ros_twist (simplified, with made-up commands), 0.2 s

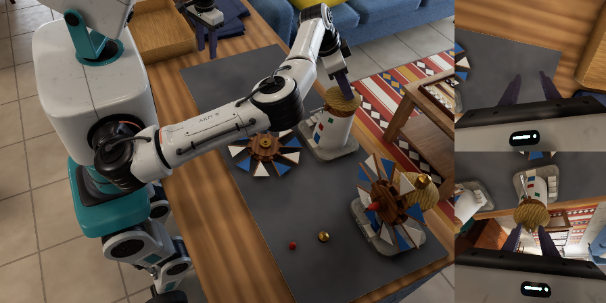R 676 -120 1065, 47 -18 -86, 34 94 0, 44. L 410 300 980, 0 0 -100, -34 94 0, 50. Base. Camera 78 -693 1770, 23 56 -79, 92 -38 -1

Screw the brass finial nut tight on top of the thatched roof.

right_twist: {linear: {x: -0.038, y: 0.005, z: 0.044}, angular: {x: 0.00, y: 0.00, z: 0.00}}
right_gripper: {position: 0.044}
left_twist: {linear: {x: 0.000, y: 0.000, z: 0.000}, angular: {x: 0.00, y: 0.00, z: 0.00}}
left_gripper: {position: 0.050}
cmd_vel: {linear: {x: 0.000, y: 0.000}, angular: {z: 0.00}}
